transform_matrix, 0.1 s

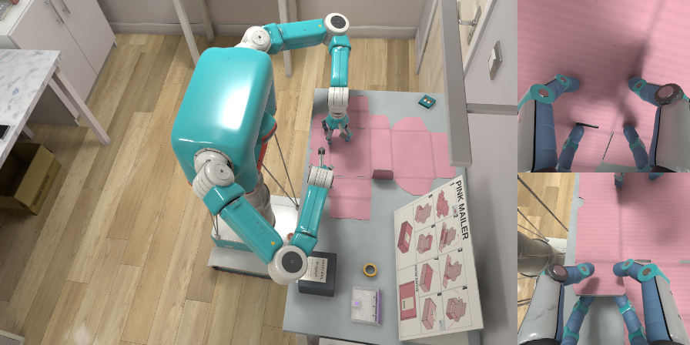R 321 -55 859, -6 54 -84, 76 -51 -39, 35, tips 0 -24 123, 24 0 123, 0 24 124, -24 0 123. L 350 168 815, 0 0 -100, -43 -90 0, 77, tips 0 45 124, 45 0 123, 0 -45 123, -45 0 123. Base. Camera 425 -821 2160, -21 49 -85, 97 21 -12
right matrix: 0.641 0.765 -0.061 0.321 0.665 -0.514 0.542 -0.055 0.383 -0.388 -0.838 0.859; gripper: 0.035; thumb: 0.000 -0.024 0.123; index: 0.024 0.000 0.123; middle: 0.000 0.024 0.124; ring: -0.024 0.000 0.123
left matrix: 0.902 -0.433 0.002 0.350 -0.433 -0.902 0.004 0.168 0.000 -0.004 -1.000 0.815; gripper: 0.077; thumb: 0.000 0.045 0.124; index: 0.045 0.000 0.123; middle: 0.000 -0.045 0.123; ring: -0.045 0.000 0.123
base: 0.000 0.000 0.000

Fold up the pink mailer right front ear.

right matrix: 0.642 0.764 -0.063 0.320 0.665 -0.515 0.542 -0.029 0.381 -0.390 -0.838 0.872; gripper: 0.034; middle: 0.000 0.024 0.123; ring: -0.023 0.000 0.123
left matrix: 0.902 -0.431 0.001 0.349 -0.431 -0.902 -0.006 0.168 0.003 0.005 -1.000 0.803; gripper: 0.075; thumb: 0.000 0.045 0.123; index: 0.044 0.000 0.123; middle: 0.000 -0.043 0.123; ring: -0.044 0.000 0.124
